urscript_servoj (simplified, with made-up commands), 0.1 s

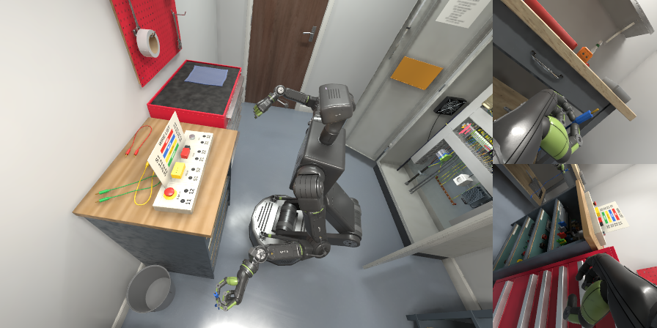R joints -10 79 19 110 118 -60 -77, 424 -345 865, 48 10 -87, 16 97 20, 15, tips 17 26 107, 17 68 107, 6 43 74, -10 40 66, -22 39 60. L joints -31 13 45 118 -45 -43 154, 242 657 797, 81 57 -9, 57 -82 -9, 0, tips 17 -38 105, 19 -56 107, 6 -45 63, -10 -43 56, -22 -42 51. Torso joints 261. Base. Camera 172 718 1630, 17 -63 -76, -93 -35 8
right: servoj([-0.1660, 1.3747, 0.3330, 1.9216, 2.0612, -1.0464, -1.3444])
right: rq_move(216)
right: set_thumb([0.017, 0.026, 0.107])
right: set_index([0.017, 0.068, 0.107])
right: set_middle([0.006, 0.043, 0.074])
right: set_ring([-0.010, 0.040, 0.066])
right: set_little([-0.022, 0.039, 0.060])
left: servoj([-0.5366, 0.2331, 0.7799, 2.0663, -0.7887, -0.7578, 2.6933])
left: rq_move(255)
left: set_thumb([0.017, -0.038, 0.105])
left: set_index([0.019, -0.056, 0.107])
left: set_middle([0.006, -0.045, 0.063])
left: set_ring([-0.010, -0.043, 0.056])
left: set_little([-0.022, -0.042, 0.051])
set_torso([0.261])
set_base([0.000, 0.000, 0.0000])

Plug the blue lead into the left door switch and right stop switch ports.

right: servoj([-0.1722, 1.3693, 0.3342, 1.9246, 2.0558, -1.0437, -1.3462])
left: servoj([-0.5332, 0.2271, 0.7796, 2.0563, -0.8003, -0.7465, 2.7019])
left: set_thumb([0.018, -0.043, 0.103])
left: set_index([0.020, -0.052, 0.104])
left: set_middle([0.006, -0.044, 0.063])
left: set_ring([-0.011, -0.042, 0.056])
left: set_little([-0.021, -0.041, 0.052])
set_torso([0.285])
